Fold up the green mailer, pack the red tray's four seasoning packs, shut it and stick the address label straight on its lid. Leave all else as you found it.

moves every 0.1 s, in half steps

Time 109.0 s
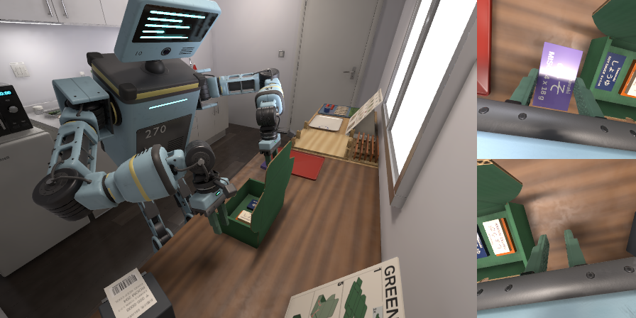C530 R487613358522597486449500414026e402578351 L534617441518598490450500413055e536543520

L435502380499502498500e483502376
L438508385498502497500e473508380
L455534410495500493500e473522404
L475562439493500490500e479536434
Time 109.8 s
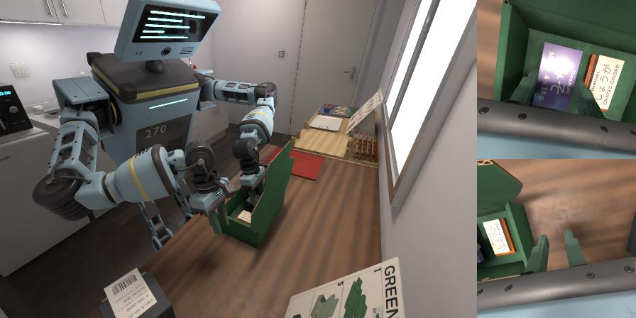C530 R487613358522597486449500414026e402578351 L521637412527595484449500414055e529554488

L504520502
hold
L501500502
hold
hold
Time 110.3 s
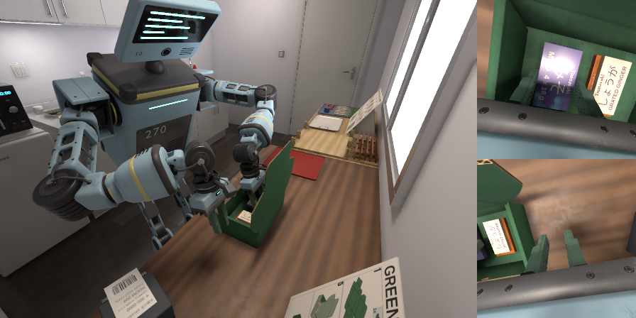C530 R487613358522597486449500414026e402578351 L521640412528595483449500414055e529556488

hold
R513484487504464488514 L500500500500500500512
R524468474507428475500 L500492500
R523462470508418470500 L498454501
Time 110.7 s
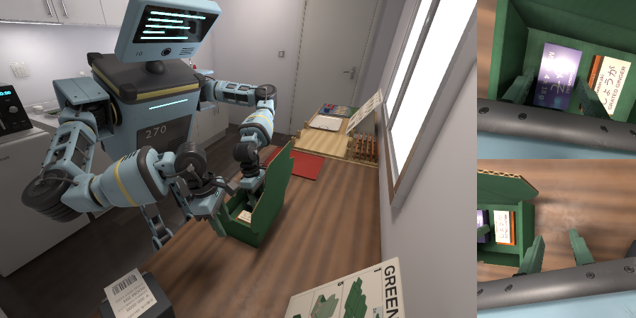C530 R490608355536593500481507402040e398577349 L521638412528595484449500414067e529556488

R520464472508422470500 L498412504500502500473
R521462474507424471500 L506400520499508498500e512440535
R520464476507424471500 L516412538496516498500e519442562
R517466479505426472500 L531426556492526498500e525456597
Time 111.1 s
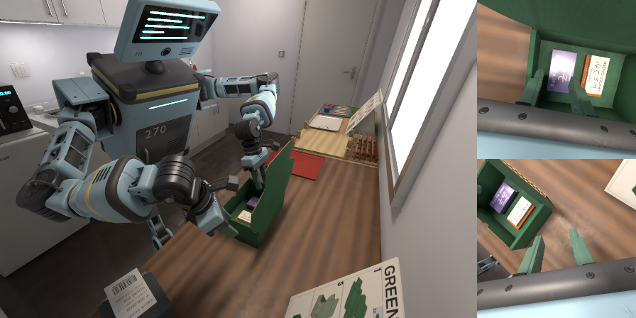C530 R495600349547583531540511409040e396576349 L523617418527594478442498419040e532544497

R516470481506428474500 L547444579489536498500e527472634
R519474485505432475500 L553458588487544499500
R527486496504446481500 L549468564486546497500e506496629
R533500506503462486500 L542474539486544497500e496496597
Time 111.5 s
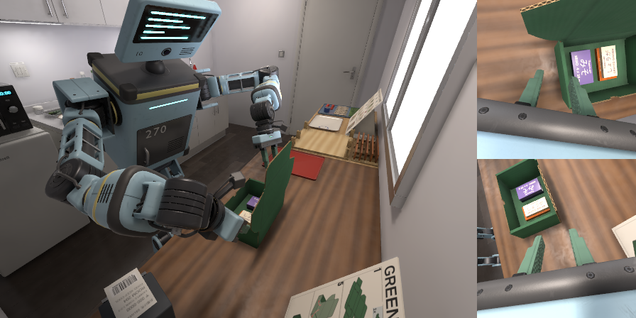C530 R500595347541573555578504437040e409572353 L534608434520590461419493442040e536540526

R536506507502468489500 L539476529486544497500e492504583
R527502504502478492500 L537476523485548496500e490512574
R512502504501490497500 L536480517485550496500e491516554
L534478511483550497500
